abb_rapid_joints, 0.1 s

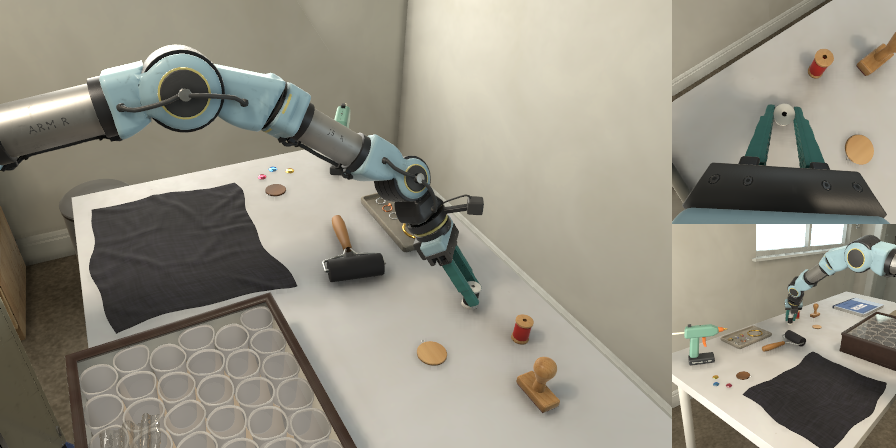R joints 46 75 -13 51 -20 28 -123, 614 -829 32, 2 -57 -82, -100 -5 1, 27. Torso joints 665. Camera -139 -865 693, 76 29 -59, 36 -93 0
MoveAbsJ [46.3,75.3,-13.1,51.3,-20.4,27.8,-123.3], vmax, fine, tool0;
g_MoveTo 26.7;
Set_torso [664.9];

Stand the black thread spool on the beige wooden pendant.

MoveAbsJ [46.2,71.3,-13.5,57.3,-20.9,25.5,-123.4], vmax, fine, tool0;
g_MoveTo 0.3;
